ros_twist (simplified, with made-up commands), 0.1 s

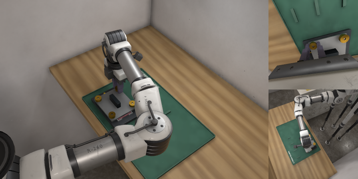R 646 341 52, 0 0 -100, 16 -99 0, 24. Base. Camera 399 -345 819, 29 62 -73, 91 -41 1

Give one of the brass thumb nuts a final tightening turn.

twist: {linear: {x: 0.000, y: 0.000, z: 0.000}, angular: {x: 0.00, y: 0.00, z: -1.18}}
gripper: {position: 0.011}
cmd_vel: {linear: {x: 0.000, y: 0.000}, angular: {z: 0.00}}
